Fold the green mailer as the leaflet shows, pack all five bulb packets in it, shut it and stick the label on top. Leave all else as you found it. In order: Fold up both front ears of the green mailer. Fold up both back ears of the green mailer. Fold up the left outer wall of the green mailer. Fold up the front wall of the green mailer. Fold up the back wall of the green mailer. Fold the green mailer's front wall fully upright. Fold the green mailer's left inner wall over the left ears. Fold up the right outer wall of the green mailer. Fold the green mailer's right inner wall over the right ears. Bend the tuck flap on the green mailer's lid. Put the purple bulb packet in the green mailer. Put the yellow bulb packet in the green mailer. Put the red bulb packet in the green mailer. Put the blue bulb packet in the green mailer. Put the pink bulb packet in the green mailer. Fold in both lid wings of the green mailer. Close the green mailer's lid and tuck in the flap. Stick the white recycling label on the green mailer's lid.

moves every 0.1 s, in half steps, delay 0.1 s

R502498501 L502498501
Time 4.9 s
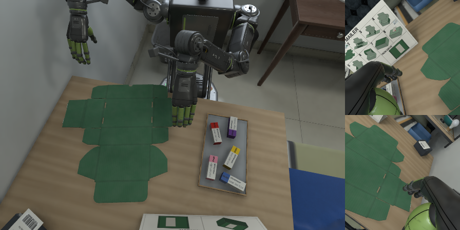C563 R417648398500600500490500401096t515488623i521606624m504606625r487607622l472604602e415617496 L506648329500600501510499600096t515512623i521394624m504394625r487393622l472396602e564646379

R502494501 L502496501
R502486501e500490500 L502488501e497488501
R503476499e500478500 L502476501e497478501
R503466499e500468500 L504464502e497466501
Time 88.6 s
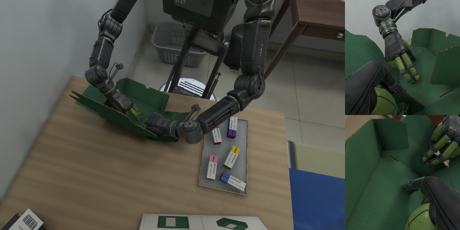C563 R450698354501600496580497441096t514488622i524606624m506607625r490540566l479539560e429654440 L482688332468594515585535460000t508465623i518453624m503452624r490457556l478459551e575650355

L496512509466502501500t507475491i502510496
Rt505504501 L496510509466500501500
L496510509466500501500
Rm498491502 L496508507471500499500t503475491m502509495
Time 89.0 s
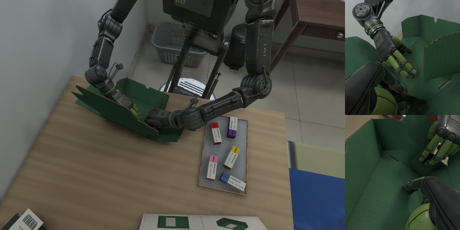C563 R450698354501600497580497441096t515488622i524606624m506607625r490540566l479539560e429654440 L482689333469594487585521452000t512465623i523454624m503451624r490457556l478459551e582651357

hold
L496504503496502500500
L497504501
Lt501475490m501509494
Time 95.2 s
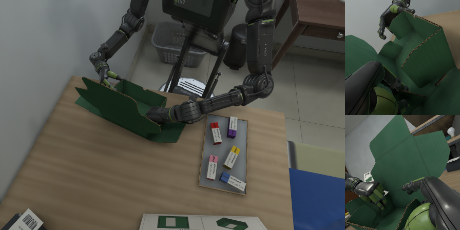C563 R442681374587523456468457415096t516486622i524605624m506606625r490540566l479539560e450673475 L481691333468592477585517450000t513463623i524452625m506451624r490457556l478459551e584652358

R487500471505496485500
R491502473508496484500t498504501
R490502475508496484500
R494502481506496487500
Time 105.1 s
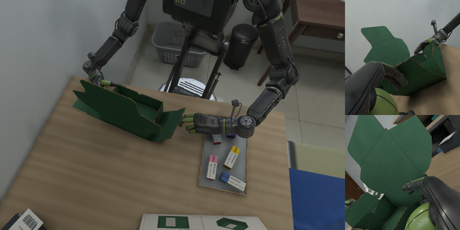C563 R438683367592511463466478408096t516491622i524605624m506607625r490540566l479539560e444670465 L516680329444582510581557485050t515485624i524421626m506421625r490460566l478461560e613651370

L457464514493516470500t500507500i500494500m500492500
L454466515493516470500m501494500
L450468515492514471500m501494500
Rm492496501 L446472520492514471500m501495500
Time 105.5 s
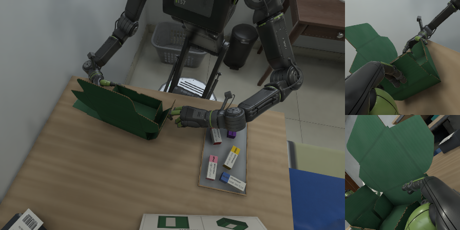C563 R437683367592511463466478409096t516491622i524605624m506607625r490540566l479539560e444670465 L508673332464593510589537474062t514492624i524415626m506415625r490460566l478461560e606644358

L446478520491512473500
Rm493495501 L447486521491510478500
L452492521494506481500
R512516499 L456494521495506487500
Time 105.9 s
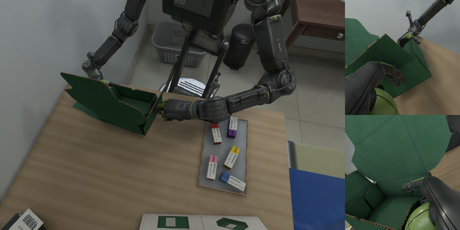C563 R436683367592511462465478409096t515491622i524605624m505608625r490540566l479539560e444670465 L499670335479597507592522467063t514492624i524415626m507413626r490460566l478461560e597641352

L462498519
Rt501501501m494494501 L465502516499502497500m500498499
L466508519
R513514500m495493502 L463512520
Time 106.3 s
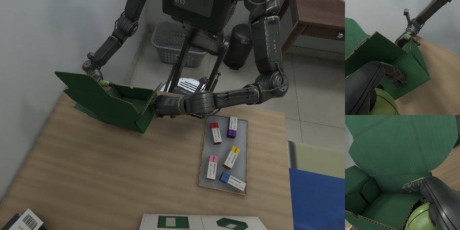C563 R436683367592511462465478409096t515490622i524605624m505608625r490540566l479539560e444670465 L492669337483598506592518465060t514492624i524415626m507420624r490460566l478461560e589641350

R509516500 L463520520m499490501
R503504499t501502500m503501500 L470518516m500493501
R506502501m506504499 L476522517
R508504502 L478526518
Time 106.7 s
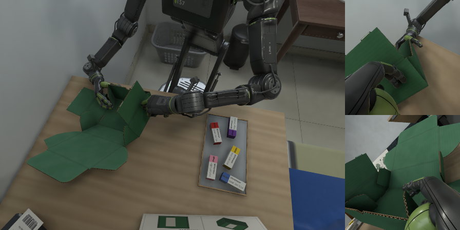C563 R437686366593510463466482408096t516491623i524605624m502603626r490540566l479539560e444670465 L485673340484598506592517465061t514492624i524415626m505417625r490460566l478461560e584642350

R507506499t500502501 L480528517m501490501
R508508497m501501500 L484532514m502488501
R511506496t499502501 L487536513
R511506496 L489538517i500496499m503483500
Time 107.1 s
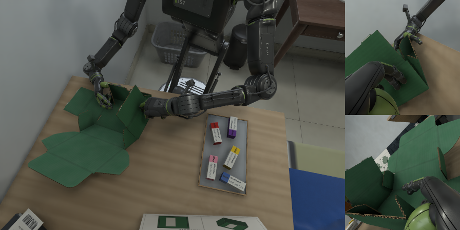C563 R437688367593510464466482408096t517490623i524605624m506606625r490540566l479539560e444670464 L483679340484598506592517466058t514492624i524417626m505422625r490460566l478461560e581645351

R513504495t498502500 L492536516m503481500
L492536516i500495499m504479500
L495536515m504477500
Rt498502501 L496532513i500496500m504476500e493506505
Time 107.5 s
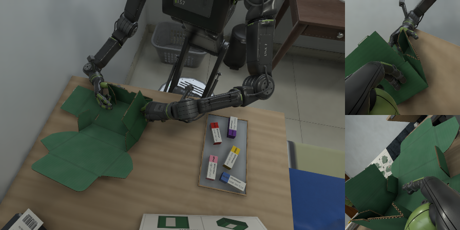C563 R436688367593510464466482408096t516492623i524605624m506606625r490540566l479539560e443670464 L483687340484599506593517466058t514492624i524415625m505423625r490460566l478461560e581648353

L496520513m504476499
Rt498502501 L495512515m504476499
L492510516i500501500m504476499
Rt499502500 Li500502500m504476499
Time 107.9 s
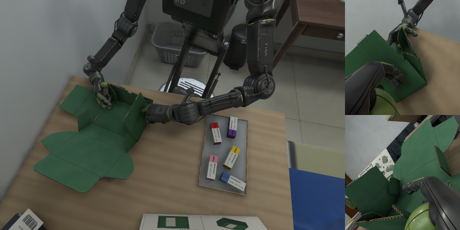C563 R436688368593510464466482408096t515490623i524605624m506606625r490540566l479539560e444670464 L484689340482598505592519466062t514492624i524412625m506418625r490460566l478461560e582648354

Lm504476499
L492508516493504496500t501494500i500506500m501497500
Rt500502500 L493508514478502496500i500506500m500502500
L494508513467502495500t500488500i500512500m500504500
L496508507464502496500t500495500i500505500m500503500
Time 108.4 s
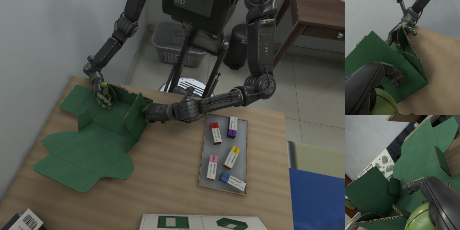C563 R436688367593510464466482408096t515492623i524605624m506606625r490540566l479539560e444670464 L483689340482598498593516466054t515488624i524418625m506422625r490460566l478461560e583648354

L500506504463500497500t500489500i500512500m501504500
L503510504462500497500t500491500i500504500m501504500
L501506503470500497500t500497500i500504500m501503501
L500504504484500496500t500497500i500504500m501503501
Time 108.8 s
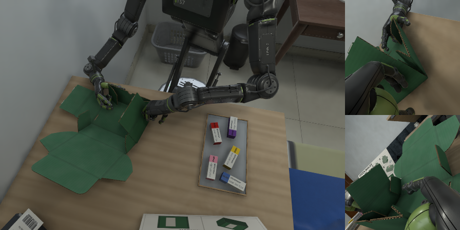C563 R437688367593510464466482408096t515492623i524605624m506606625r490540566l479539560e444670464 L483689338483595472593506464033t515478624i524429625m506430624r490460566l478461560e586648355

Rt500501501 Lt500497500m500504500
Lm500505500
Lt500496500i500504500m500504500
Lt500496500i500504500m501504501
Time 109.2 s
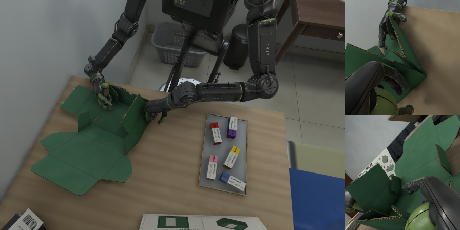C563 R437688367593510464466482408096t515492623i524605624m506606625r490540566l479539560e444670464 L483690338484593466593503464024t515474624i524433625m506437625r490460566l478461560e586649355

Rt500501500 Lt500496500i500504500m501504500
Lt500496500i500504500m500504500
Lt500496500i500504500m500505500
Lt500495500i500504500
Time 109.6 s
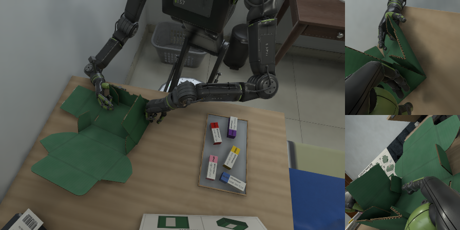C563 R438688367593510464466482408096t515492623i524605624m506606625r490540566l479539560e444670464 L483690338484593466593502464014t515470624i524437625m506443625r490460566l478461560e586649355

Rt501500500 Lt500495500i500504500m500504500
Lt500495500i500504500m500503500
Lt500495500i500504500
Lt500495500i500505500
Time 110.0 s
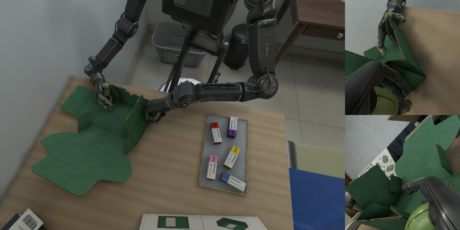C563 R438688367593510464466482408096t516492623i524605624m506606625r490540566l479539560e444670464 L483690339485593466593502464003t515464624i524442625m506449625r490460566l478461560e586649355

R502498501 Lt500495500i500505500
Lt499496500i500505500
Lt500494498i499502499m500502499
Lt502480491i498508496m499509495r500500498l501500498
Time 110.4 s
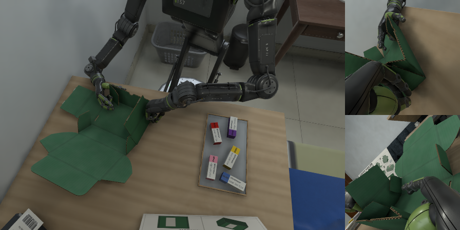C563 R438688367593510464466482408096t516492623i524605624m506606625r490540566l479539560e444670464 L483690339485593466593502464000t515459625i524448626m506450625r490460566l478461560e586649355

Rt499500500 Lt504466482i496515492m498515491r500500497l501500497
Lt506459473i495520489m498519487r500500497
Lt506462475i494519490r500500497l501500497
Lt505469478i493518491m498512492r500500497
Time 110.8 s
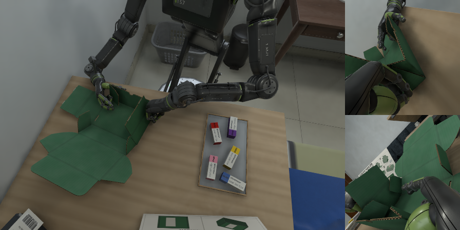C563 R438688367593510464466482408096t515491623i524605624m506606625r490540566l479539560e444670464 L483690339485593466593502464000t517449621i526450624m506457621r490460564l479461557e586649355

L502498501t506474481i495517491m499509495r500500497l501499498
Rt500501500 Lr500500497l500500498
Lm499508495r500500497l500500498
L504498502l500500498
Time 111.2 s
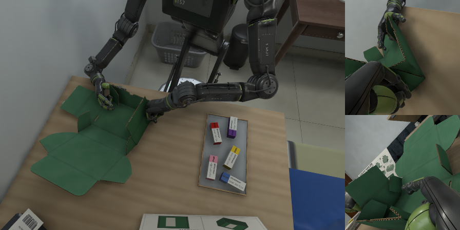C563 R438688367593510464466482408096t515492623i524605624m506606625r490540566l479539560e444670464 L483690339485593466593502464000t515445619i523451624m505461618r490460560l479461554e586649355

Rt501500500 Lr500499498l500499498
hold
Lr500499499l500499499
Lr499499499l500499499
hold
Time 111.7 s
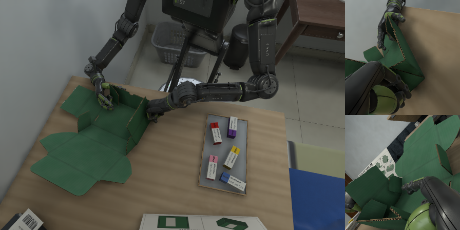C563 R438688367593510464466482408096t516492623i524605624m506606625r490540566l479539560e444670464 L483690339485593466593502464000t515445619i523451624m505461618r490459557l479459551e586649355

Lr499499499l500499499
Lr500499499
Lr500498499
Rr500499499
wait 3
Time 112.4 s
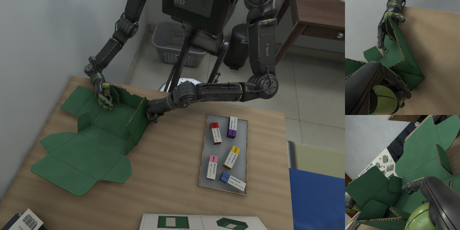C563 R438688367593510464466482408096t516492623i524605624m506606625r490540566l479539560e444670464 L483690339485593466593502464000t515445619i523451624m505461618r490457556l478458551e586649355

hold
hold
Rt499500500
Rr500501500
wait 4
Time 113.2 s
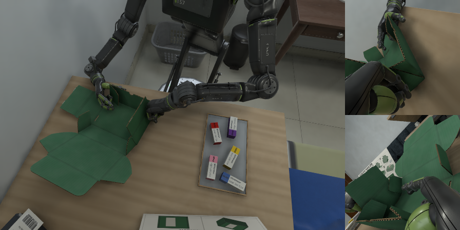C563 R438688367593510464466482408096t515491623i524605624m506606625r490541566l479539560e444670464 L483690339485593466593502464000t515445619i523451624m505461618r490457556l478458551e586649355

Rt500501500
Rt501501500
Rr500499501
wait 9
Rr500501500
hold
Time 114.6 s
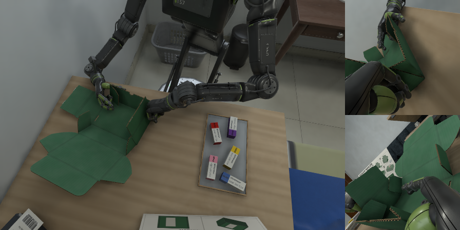C563 R438688367593510464466482408096t516492622i524605624m506606625r490540566l479539560e444670464 L483690339485593466593502464000t515445619i523451624m505461618r490457556l478458551e586649355

hold
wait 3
Rr499499500
hold
hold
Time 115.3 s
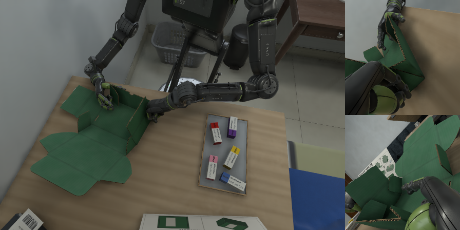C563 R438688367593510464466482408096t516492622i524605624m506606625r490541566l479539560e444670464 L483690339485593466593502464000t515445619i523451624m505461618r490457556l478458551e586649355

hold
hold
hold
Rr501500500
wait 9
Rt499500501
hold
hold
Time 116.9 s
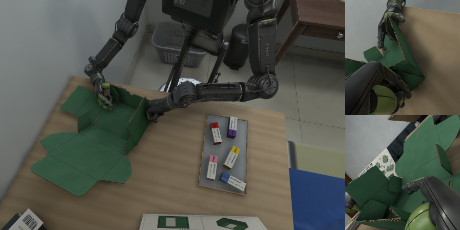C563 R438688367593510464466482408096t516492623i524605624m506606625r490540566l479539560e444670464 L483690339485593466593502464000t515445619i523451624m505461618r490457556l478458551e586649355

Rt500501500
Rr499500499
hold
hold
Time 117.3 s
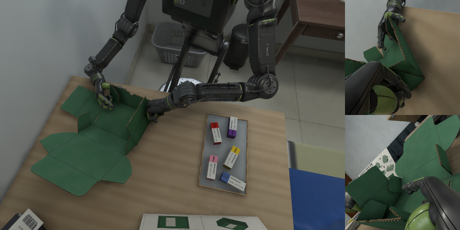C563 R438688367593510464466482408096t515492623i524605624m506606625r490540566l479539560e444670464 L483690339485593466593502464000t515445619i523451624m505461618r490457556l478458551e586649355

Rt501501501
hold
hold
Rt500501500r501500500
hold
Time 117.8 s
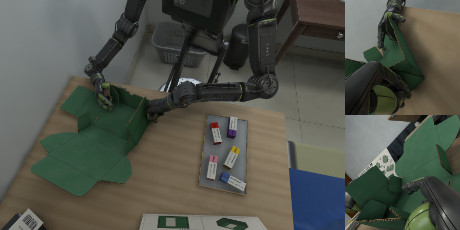C563 R438688367593510464466482408096t516492623i524605624m506606625r489540566l479539560e444670464 L483690339485593466593502464000t515445619i523451624m505461618r490457556l478458551e586649355

hold
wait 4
Rr500499501
hold
hold
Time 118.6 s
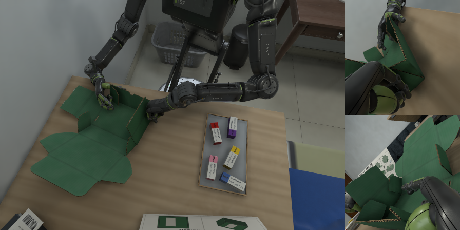C563 R438688367593510464466482408096t516492623i524605624m506606625r490540566l479539560e444670464 L483690339485593466593502464000t515445619i523451624m505461618r490457556l478458551e586649355

Rr499500500 L514490498t505478485i496514492m499505497r500500501l500500501
L532480489t503492496i498507497m500498502r500502504l500500503
L543472481t501514504i500494501m501485506r500502508l501502507
L546472480t500518505i501492502m501484506r500502508l501502505
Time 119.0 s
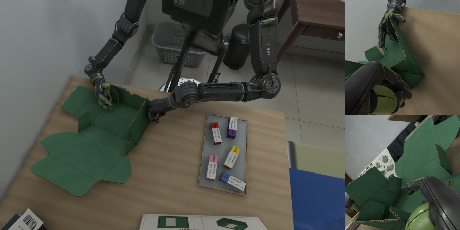C563 R438688367593510464466482408096t516492623i524605624m506606625r490540566l479539560e444670464 L486688338485593466593502464000t515445619i524452623m505460619r490457557l478458552e589648355

L544470479t500521505i501489501m501478507l500501503
L542464478t500519506i501493502m501483508r500501503l500500502
L540456478t499524506i500489501m501480507
Rr501500500 L540448478t498518505i500495501m501486506r500500501
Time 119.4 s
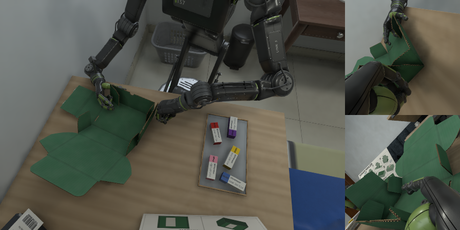C563 R438688367593510464466482408096t516492623i524605624m506606625r490540566l479539560e444670464 L497681332485593466593502464000t517457622i525441625m506446623r490460565l478460558e599641353

L539444475t499512501i499491500m500489501l500500501
L535444475t500504500i499496500m500496500
L520446470501500498500t500508500i499492500m500491500
L500452464501502498500t500503500i500498500m500497500l501501501
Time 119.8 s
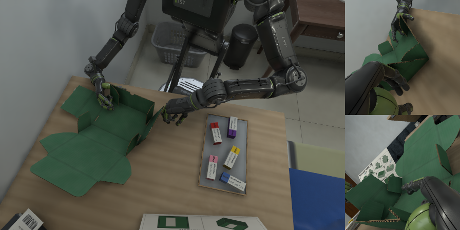C563 R438688367593510464466482408096t516492623i524605624m506606625r491540566l479539560e444670464 L504669327485593466593502464023t515472625i524434626m506434625r490460566l478460559e604634351

L470460456501504498500t500507500i500494500m500493500
Rr499500499 L442468451502504496500t500502500i500499500m500499500
L424472447502504496500t500507500i500493500m500494500
L419472447501504498500t500501500i500498500m500499500
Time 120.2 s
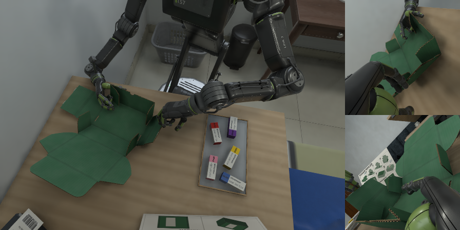C563 R438688366593510464466482408096t516492623i524605624m506606625r490540566l479539560e444670464 L498662318485593467592501462033t515477625i524429626m506429625r490460566l479461560e595632347

L421478452501504498500t500506500i500493500m500494500
L425490463501504498500i500495500
Rt500499500 L427510481
Rt500498500 L429532503i500497500
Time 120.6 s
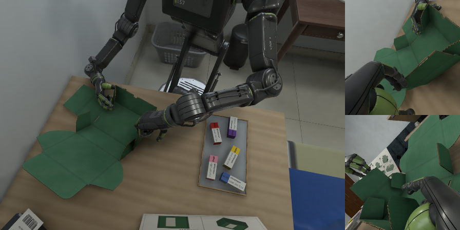C563 R438689366593510464466482408096t516492623i524605624m506606625r490540566l479539560e444670464 L481659307486594470591500459043t515482625i524424626m506424625r490460566l479461560e573628342

Rt500496500 L433552518498500499500
L433570527i500499500
L450548524i500501500
L479522514
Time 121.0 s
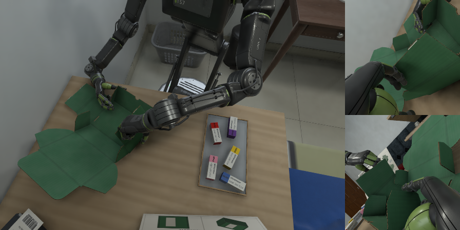C563 R438689367593510464466482408096t515487623i524605624m506606625r490540566l479539560e444670464 L466668310486594470591500458047t515484625i524421626m506422625r490460566l479461560e559631345

Rt500501500r501500500
hold
hold
Rr500500501
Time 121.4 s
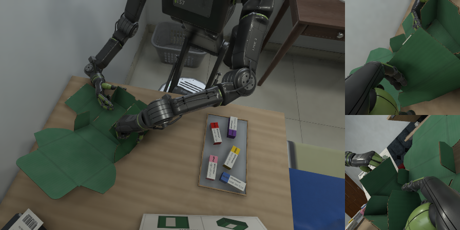C563 R438688367593510464466482408096t515488623i524605624m506606625r490540566l479539560e444670464 L463671311486594469591500458046t515484625i524422626m506423625r490460566l479461560e557632346

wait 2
Lm501499500
hold
L509486496
Rr500500499 L519472489
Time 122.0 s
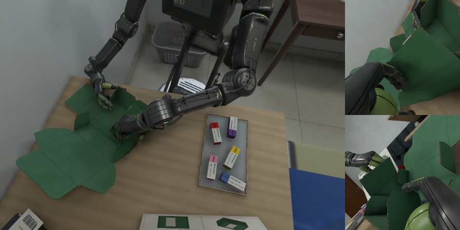C563 R438688367593510464466482408096t515488623i524605624m506606625r490540567l479539560e444670464 L463671311486594469591500458046t515484625i524422626m507423625r490460566l479461560e557632346

L523462485
L525462486
L524460487m499499500e515478487
L522456491
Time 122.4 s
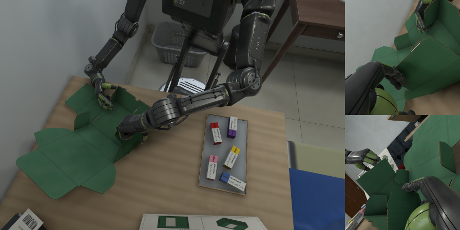C563 R438688367593510464466482408096t515488623i524605624m506606625r490540566l479539560e444670464 L468664308486594469591500458047t515484625i524422626m507422625r490460566l479461560e560629344

Rr499500500 L520450496m499500500
L514446503
L514446503
L514446503
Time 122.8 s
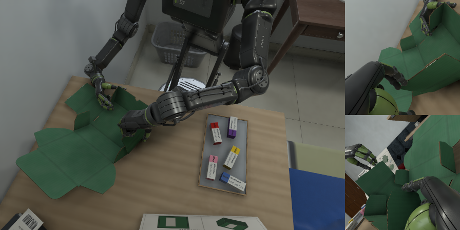C563 R438688367593510464466482408096t515488623i524605624m506606625r490540566l479539560e444670464 L471654307486594469591500458047t515484625i524422626m506422625r490460566l479461560e563625342

L512462504
hold
L504496502
hold
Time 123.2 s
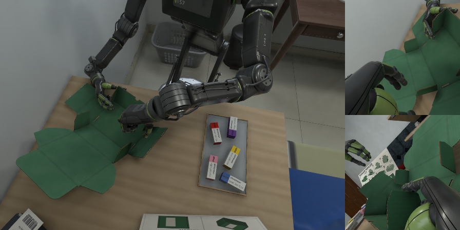C563 R438688367593510464466482408096t515488623i524605624m506606625r490540566l479539560e444670464 L472648307486594469591500458047t515484625i524422626m506422625r490460566l479461560e564622341

hold
L502498501
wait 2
L478528496494508504500i500501500m500501500
L453558492487516507500t500499500
L440572490485520508500
L442570491484520510500
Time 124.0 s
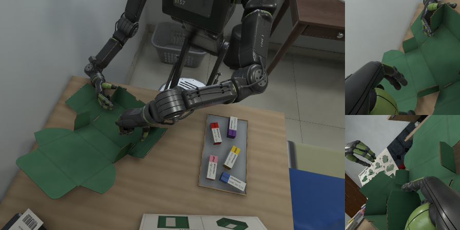C563 R438688367593510464466482408096t515488623i524605624m506606625r490540566l479539560e444670464 L467654306482592466588500453046t515484625i524423626m506423625r490460566l479461560e560624342

L450570493487518509500i500501500m500501500
L459572493487516509500
L476574495490510506500
L494572499493502505500
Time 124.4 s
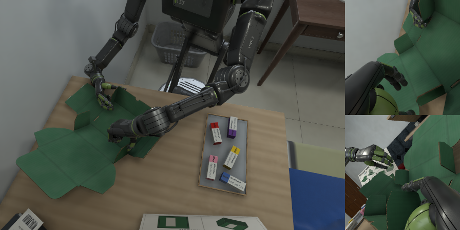C563 R438688367593510464466482408096t515488623i524605624m506606625r490540566l479539560e444670464 L455672304471587460580500441044t515483625i524424626m506424625r490460566l479461560e547630349

L503560499
L504544500496500503500
L504522502
Rr501500500
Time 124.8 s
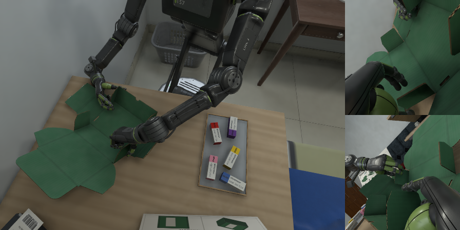C563 R438688367593510464466482408096t515488623i524605624m506606625r490540566l479539560e444670464 L454684303469585458580500440044t515483625i524424626m506424625r490460566l479461560e547635351

hold
Lt500495500i500505500m500505500
hold
Lt500495500i500505500m500505500
